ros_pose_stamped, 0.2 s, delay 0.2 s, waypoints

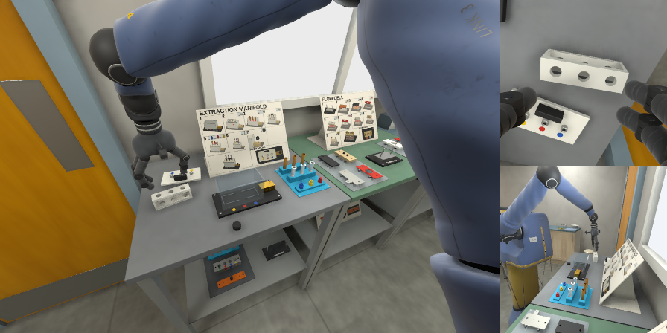R 605 274 1028, 13 10 -99, -58 82 0, 88, tips 0 -61 177, 15 52 178, -15 47 178. Base. Head -1 34. Camera 144 -3 1378, 82 -2 -57, -2 -100 0
pose: {position: {x: 0.6051, y: 0.2736, z: 1.0281}, orientation: {x: -0.303, y: 0.949, z: 0.028, w: 0.079}}
gripper: {position: 0.0877}
thumb: {thumb_x: 0.0000, thumb_y: -0.0607, thumb_z: 0.1766}
index: {index_x: 0.0152, index_y: 0.0516, index_z: 0.1782}
middle: {middle_x: -0.0152, middle_y: 0.0474, middle_z: 0.1777}
base: {forward: 0.0000, left: 0.0000, turn_left: 0.000}
head: {pan: -0.023, tilt: 0.599}

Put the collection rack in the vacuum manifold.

pose: {position: {x: 0.6051, y: 0.2736, z: 1.0221}, orientation: {x: -0.310, y: 0.950, z: 0.017, w: 0.039}}
gripper: {position: 0.0639}
thumb: {thumb_x: 0.0000, thumb_y: -0.0449, thumb_z: 0.1766}
index: {index_x: 0.0152, index_y: 0.0397, index_z: 0.1782}
middle: {middle_x: -0.0152, middle_y: 0.0377, middle_z: 0.1777}
base: {forward: 0.0000, left: 0.0001, turn_left: 0.001}
head: {pan: -0.022, tilt: 0.599}
